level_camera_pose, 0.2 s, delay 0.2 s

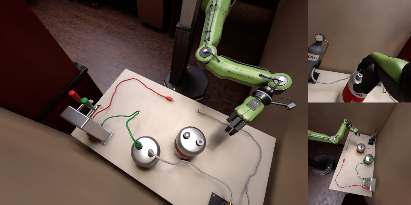R 304 558 153, -31 88 -36, -76 -46 -46, 40, tips 15 20 124, 24 74 125, 6 75 125, -10 40 66. Base. Camera 856, -2 90 44, 100 3 0
R576640288469588464424454454040t500500500i500500500m500500500r500500500 B500500500

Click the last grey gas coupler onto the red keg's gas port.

B392492587
